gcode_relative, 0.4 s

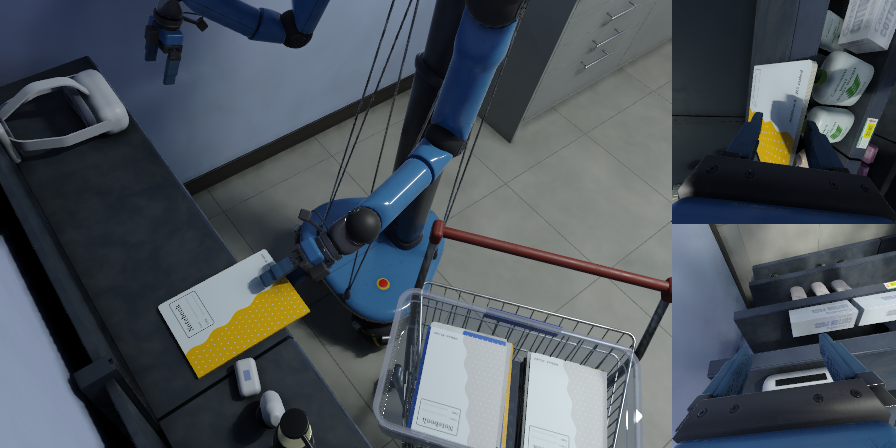R 532 -390 1089, 34 0 -94, 0 100 0, 94. L 614 272 1034, 90 -15 -40, -41 0 -91, 58. Camera 897 768 2095, -37 -42 -83, -81 59 6

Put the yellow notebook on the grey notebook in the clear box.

T2 G91 G1 X2.2 Y-0.6 Z0.4 A-0.1 B-14.0 C-1.3 S37.9
